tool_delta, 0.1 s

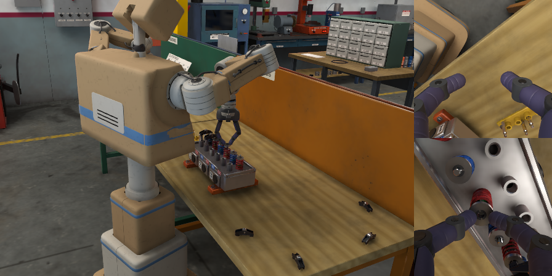R 98 589 1456, 1 100 0, -100 1 8, 12, tips 0 -15 145, 0 13 146. L -270 549 1723, 0 100 0, 16 0 99, 37, tips 0 27 146, 0 -26 146. Base. Camera 750, 1 37 93, 100 -3 0

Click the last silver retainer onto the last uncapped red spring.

R500501512500500500488t500528484i500461473 L500500500500500500501t500500500i500500500 B500500500
